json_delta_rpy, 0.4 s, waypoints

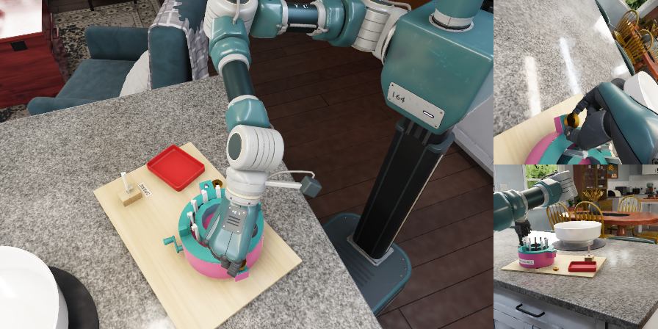R 608 29 107, -1 -6 -100, 86 51 -4, 11, tips 16 29 124, 15 65 125, 7 44 64, -10 40 57, -21 40 52. Base. Camera 785 281 721, -41 -52 -75, -78 62 -1

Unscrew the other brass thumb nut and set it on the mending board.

{"arm": {"position": {"x": -0.5, "y": 0.3, "z": 0.4}, "rotation": {"roll": 0.2, "pitch": 0.2, "yaw": 0.8}, "grip": 0.00, "thumb": {"thumb_x": -1.2, "thumb_y": 7.9, "thumb_z": -2.5}, "index": {"index_x": 1.5, "index_y": -9.4, "index_z": -2.5}, "middle": {"middle_x": 0.0, "middle_y": 0.3, "middle_z": -0.9}, "ring": {"ring_x": -0.4, "ring_y": 1.3, "ring_z": -0.8}, "little": {"little_x": 0.3, "little_y": 0.3, "little_z": -0.6}}, "base": {"forward": -0.1, "left": 0.0, "turn_left": 0.0}}
